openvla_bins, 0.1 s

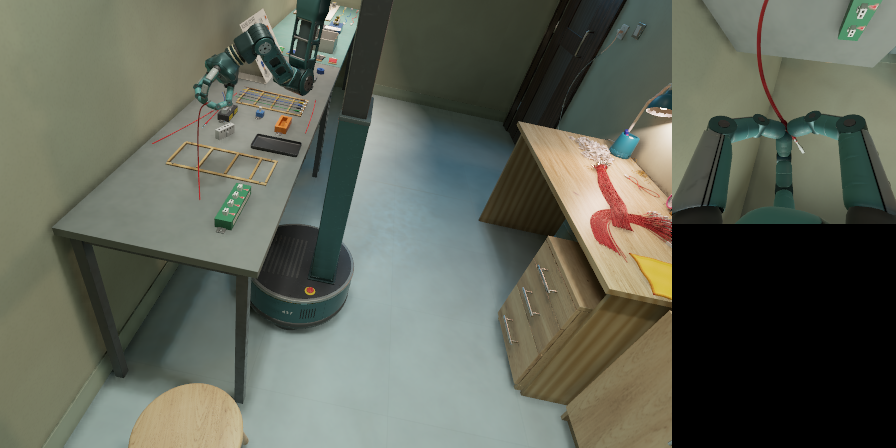R -369 -334 1120, -42 89 -17, 84 31 -44, 3, tips 0 -8 136, 12 7 136, -7 4 136. Base. Camera 1620, 16 -77 -62

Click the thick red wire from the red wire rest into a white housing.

130 128 124 141 117 133 0 128 128 128 128 128 128 128 128 128 128 128 128
